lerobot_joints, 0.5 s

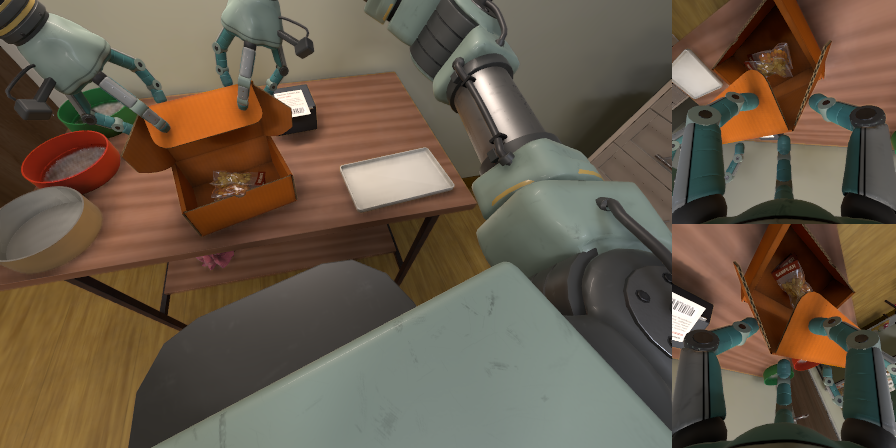R joints 94 26 -68 75 -120 117 96, 584 -90 214, 5 37 -93, -14 92 36, 64, tips 0 -40 147, 35 20 147, -35 20 147. L joints 92 24 -64 76 -124 119 99, 582 77 213, 6 -37 -93, 10 93 -36, 65, tips 0 40 146, 35 -20 146, -35 -20 147. Torso joints 243. Base. Camera 90 -31 486, 49 -24 -83, -44 -90 0
{"right_j1.pos": 94.2, "right_j2.pos": 26.0, "right_j3.pos": -68.1, "right_j4.pos": 75.2, "right_j5.pos": -119.7, "right_j6.pos": 116.7, "right_j7.pos": 95.9, "right_grip.pos": 45, "right_thumb_x.pos": 0.0, "right_thumb_y.pos": -40.3, "right_thumb_z.pos": 146.8, "right_index_x.pos": 34.6, "right_index_y.pos": 20.0, "right_index_z.pos": 146.5, "right_middle_x.pos": -34.6, "right_middle_y.pos": 19.8, "right_middle_z.pos": 146.8, "left_j1.pos": 92.3, "left_j2.pos": 24.2, "left_j3.pos": -64.5, "left_j4.pos": 76.4, "left_j5.pos": -124.4, "left_j6.pos": 119.2, "left_j7.pos": 98.7, "left_grip.pos": 45, "left_thumb_x.pos": 0.0, "left_thumb_y.pos": 40.3, "left_thumb_z.pos": 146.3, "left_index_x.pos": 35.5, "left_index_y.pos": -20.0, "left_index_z.pos": 146.3, "left_middle_x.pos": -34.6, "left_middle_y.pos": -19.9, "left_middle_z.pos": 146.7, "t1.pos": 243.5, "forward.pos": 0.0, "left.pos": 0.0, "turn_left.pos": 0.0}

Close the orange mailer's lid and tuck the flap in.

{"right_j1.pos": 90.5, "right_j2.pos": 26.1, "right_j3.pos": -62.6, "right_j4.pos": 81.4, "right_j5.pos": -124.3, "right_j6.pos": 115.4, "right_j7.pos": 109.2, "right_grip.pos": 45, "right_thumb_x.pos": 0.0, "right_thumb_y.pos": -40.1, "right_thumb_z.pos": 146.8, "right_index_x.pos": 34.5, "right_index_y.pos": 20.1, "right_index_z.pos": 146.5, "right_middle_x.pos": -34.7, "right_middle_y.pos": 20.0, "right_middle_z.pos": 146.7, "left_j1.pos": 89.4, "left_j2.pos": 24.3, "left_j3.pos": -60.8, "left_j4.pos": 82.6, "left_j5.pos": -127.8, "left_j6.pos": 116.7, "left_j7.pos": 112.6, "left_grip.pos": 42, "left_thumb_x.pos": 0.0, "left_thumb_y.pos": 38.5, "left_thumb_z.pos": 146.3, "left_index_x.pos": 31.3, "left_index_y.pos": -18.4, "left_index_z.pos": 146.2, "left_middle_x.pos": -31.1, "left_middle_y.pos": -17.9, "left_middle_z.pos": 146.2, "t1.pos": 242.6, "forward.pos": 0.0, "left.pos": 0.2, "turn_left.pos": 0.0}
